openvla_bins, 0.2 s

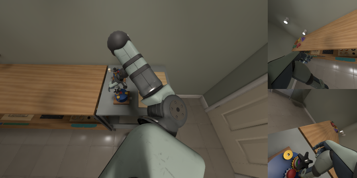R -160 12 736, 0 57 82, -99 10 -7, 48, tips 12 -2 104, 13 81 104, 5 37 62, -8 34 55. L -533 201 238, 0 57 82, 81 48 -33, 81, tips 13 10 103, 18 -89 104, 3 -89 105, -11 -90 102. Base. Head -54 55. Camera 733, 0 -57 -82

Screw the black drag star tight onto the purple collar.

126 138 121 128 128 128 151 128 128 128 128 128 128 128 128 128 128 128 128 128 128 128 128 128 128 255 128 128 128 128 128 128 128 128 128 128 128 128 128 128 128 128 128
